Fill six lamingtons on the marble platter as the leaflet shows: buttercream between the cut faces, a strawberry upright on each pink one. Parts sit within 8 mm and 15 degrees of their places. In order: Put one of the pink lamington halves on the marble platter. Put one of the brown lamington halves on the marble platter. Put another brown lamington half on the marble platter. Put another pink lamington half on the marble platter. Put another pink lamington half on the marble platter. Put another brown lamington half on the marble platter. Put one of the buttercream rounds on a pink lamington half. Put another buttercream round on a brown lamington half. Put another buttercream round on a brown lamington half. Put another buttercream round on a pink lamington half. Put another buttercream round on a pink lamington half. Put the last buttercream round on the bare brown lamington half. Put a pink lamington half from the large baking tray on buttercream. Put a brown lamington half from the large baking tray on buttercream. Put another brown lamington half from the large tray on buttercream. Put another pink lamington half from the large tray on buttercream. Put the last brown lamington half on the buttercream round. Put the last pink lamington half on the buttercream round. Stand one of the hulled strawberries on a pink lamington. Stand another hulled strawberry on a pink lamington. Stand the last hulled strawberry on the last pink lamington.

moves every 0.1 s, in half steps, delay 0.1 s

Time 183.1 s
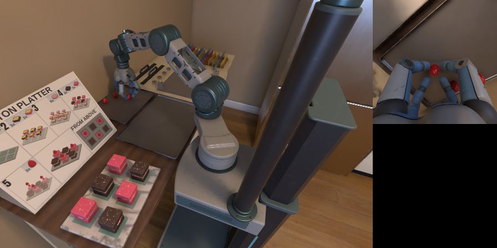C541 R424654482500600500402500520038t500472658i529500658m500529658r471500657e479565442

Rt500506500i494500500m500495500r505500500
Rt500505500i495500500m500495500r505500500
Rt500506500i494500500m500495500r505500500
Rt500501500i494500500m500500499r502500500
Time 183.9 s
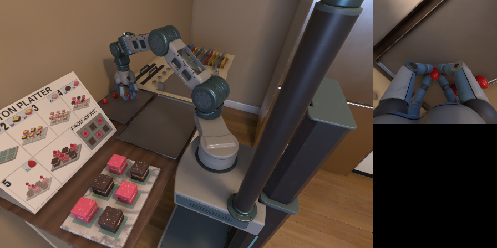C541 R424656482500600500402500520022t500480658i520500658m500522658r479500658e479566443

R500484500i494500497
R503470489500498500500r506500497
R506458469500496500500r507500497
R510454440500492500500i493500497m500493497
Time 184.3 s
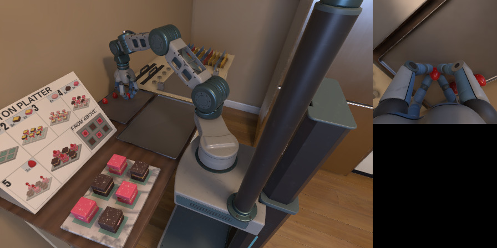C541 R424652481500600500402500519022t500481657i520500657m500521657r479500657e480564442

R513460413500488500500t500505498
R515468395499484498500m500492497
R516472388497482499500i491500496r509500497e538462449
R515474387497480499500t500506498m500491497
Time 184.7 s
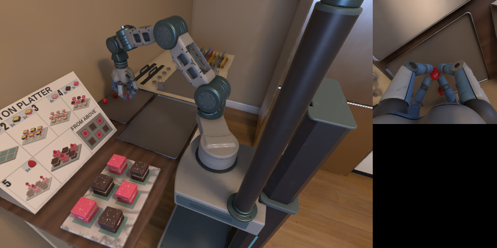C541 R427644465500600501401500511022t500481657i520500657m500521657r479500657e486554432

R514476389499476498500m500491496r509500496
R510478387499474498500
R509480385497474499500
R510478387497474499500
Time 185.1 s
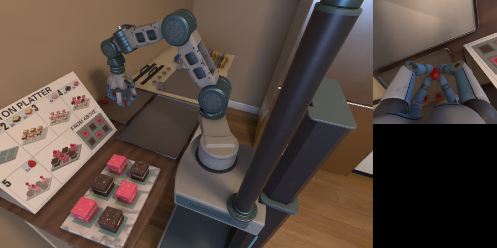C541 R429639441500600501400500495021t500481657i520500657m500521657r479500657e494547421

R507480386499472498500
R505482385499470498500
R505484385499470498500
R506484387497470499500
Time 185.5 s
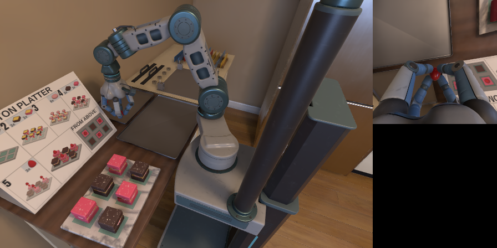C541 R431635417500600501403500475021t500481657i520500657m500521657r479500657e498543413

R503486386497468499500
R500486385500468500500
R499488386500470500500
R499490386500470500500
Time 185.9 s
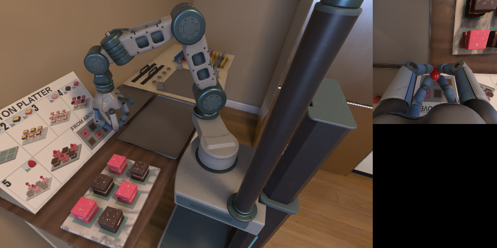C541 R432632393500600500411500454021t500481657i520500657m500521657r479500657e498541406

R496490386497470499500e478510464
R496492386497472499500
R496494386500474500500
R493496385500474500500
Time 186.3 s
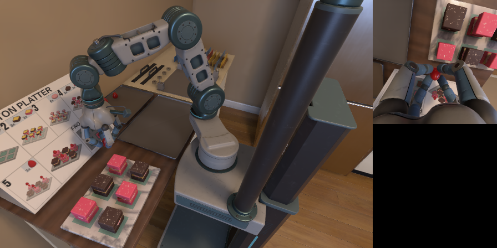C541 R432630369500600500423500436021t500481657i520500657m500521657r479500657e494542398

R490498384498474501500
R491500386498476501500
R490504387498480501500
R486508389500482500500
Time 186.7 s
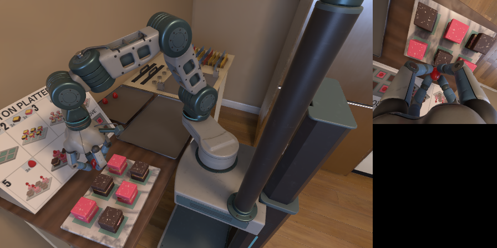C541 R430629345500600500436500423021t500481657i520500657m500521657r479500657e485544387

R487512395500484500500
R490512416498488501500
R495510446498492501500
R497506474
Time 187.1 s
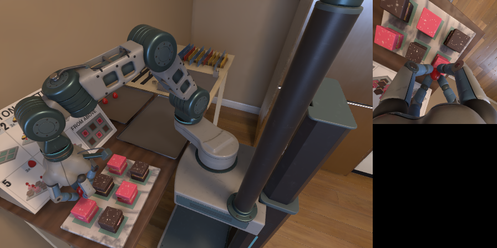C541 R428631323500600500446500416021t500481657i520500657m500521657r479500657e477548373

hold
R499500498
hold
hold
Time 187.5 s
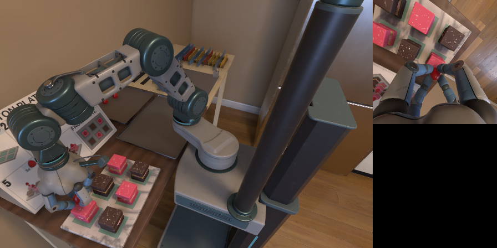C541 R427632320500600500447500415021t500481657i520500657m500521657r479500657e475549371

R500514500
R500526500
R500534500
R500534500t500504498i493500497m499494497r507500497
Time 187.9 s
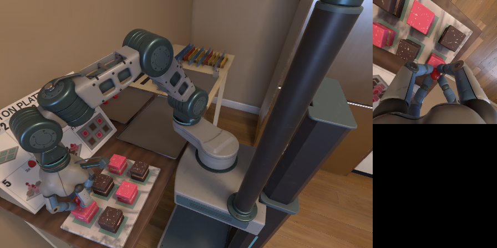C541 R427635320500600500447500415021t500481657i520500657m500521657r479500657e475550370

R501524502t500501499i498500499m500498499r502500499
R501510502t500499500i501500500m500501500r499500500
R500502500t500497500i503500500m500503500r497500500
Rt500495500i505500500m500505500r495500500
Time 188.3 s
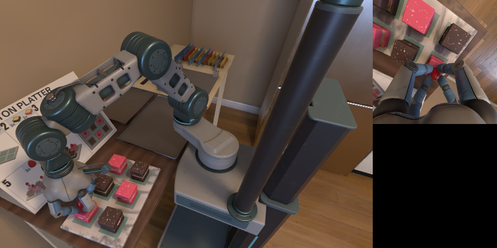C541 R427640320500600500447500415023t500480657i521500658m500522657r478500657e474551370

Rt500488500i510500500m500510500r490500500
Rt500491500i508500500m500507500r493500500
Rt500495500m500504500
hold
